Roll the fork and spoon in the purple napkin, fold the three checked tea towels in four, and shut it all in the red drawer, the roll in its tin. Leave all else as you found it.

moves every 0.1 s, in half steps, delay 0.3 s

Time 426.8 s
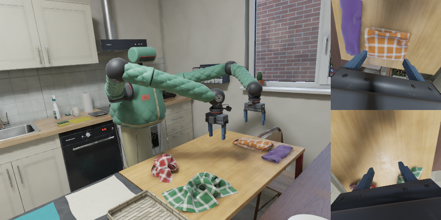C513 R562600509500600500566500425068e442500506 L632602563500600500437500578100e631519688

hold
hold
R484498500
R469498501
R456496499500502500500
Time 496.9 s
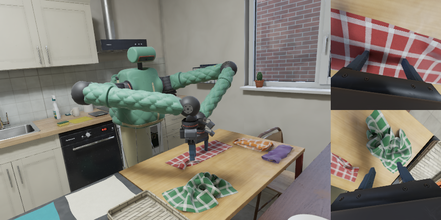C513 R522597455500600500490500401061e402522494 L544639548499600500421499439093e611518634

L501504504498500501506
hold
hold
L500504503500500500500
hold
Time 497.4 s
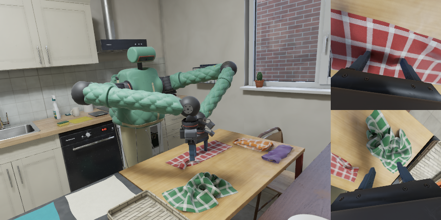C513 R522597455500600500490500401061e403522494 L544639548500600500421500439085e611518634

L500502503498500501493
hold
L501504504
hold
L500504503500500500494
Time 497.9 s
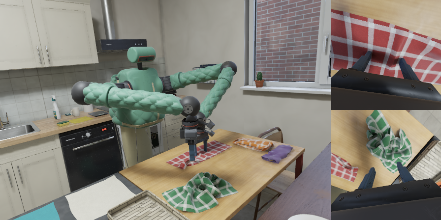C513 R522597455500600500490500401061e403522494 L544639548500600500421500439078e611518634

hold
hold
hold
L500504503500500500493
hold
hold
